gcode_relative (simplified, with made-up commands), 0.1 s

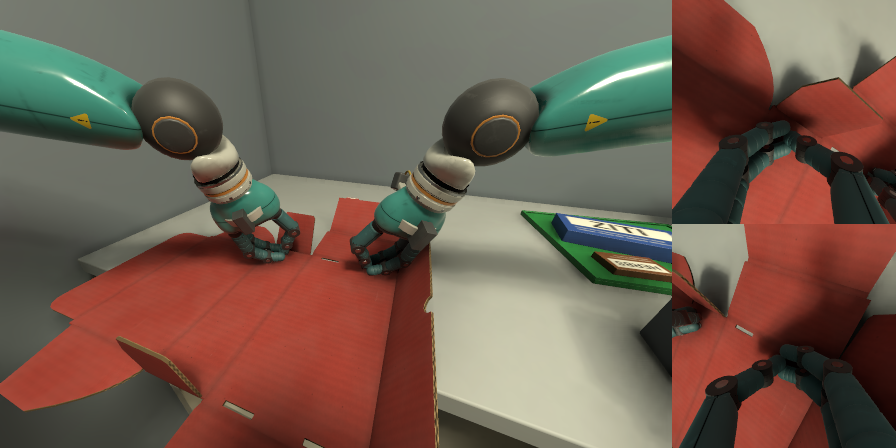R 488 -56 839, 29 34 -90, 17 -94 -30, 0, tips 0 -7 143, 12 4 146, -12 0 143. L 524 102 838, 37 -21 -91, 18 -94 29, 0, tips 0 8 143, 12 -2 146, -12 1 143. Base. Head 0 28. Camera 198 1 1064, 88 0 -47, 0 -100 0

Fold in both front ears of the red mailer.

T1 G91 G1 X3.5 Y-4.1 Z0.1 A-0.2 B-0.2 C-0.8 S0.0
T1 M100 (middle) 0.0 1.3 0.4
T2 G91 G1 X7.8 Y-5.3 Z0.0 A0.1 B-0.1 C-0.9 S0.0
